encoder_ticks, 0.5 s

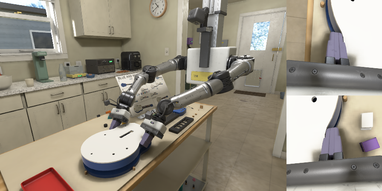R joints 84 8 -113 35 86 -28 -146, 829 -131 67, 71 15 -69, 12 -99 -9, 0. L joints 83 2 -111 34 69 -35 -125, 820 74 67, 72 -5 -69, 0 -100 7, 0. Torso joints 333. Base. Camera 1232 477 436, -69 -67 -27, -69 72 -3
3005,2143,762,2442,3030,1731,389,0,2995,2072,790,2434,2837,1650,621,0,333,0,0,2048

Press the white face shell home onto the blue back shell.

3004,2131,770,2439,3038,1734,376,0,2992,2059,795,2428,2842,1661,611,0,333,0,0,2048
